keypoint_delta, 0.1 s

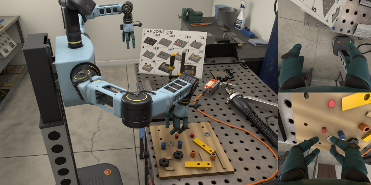R 141 696 825, -20 98 -7, 35 0 -94, 27, tips 18 -21 131, 19 21 131, -19 21 131, -19 -21 131. L -74 570 1525, 0 100 0, 27 0 -96, 112, tips 19 66 131, 19 -66 131, -19 -66 131, -19 66 131. Base. Camera 777, -1 53 85, 100 1 0

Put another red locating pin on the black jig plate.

R502517501498501506501501497i500500500m500500500r500500500 L500500500500500500500500500 B500500500
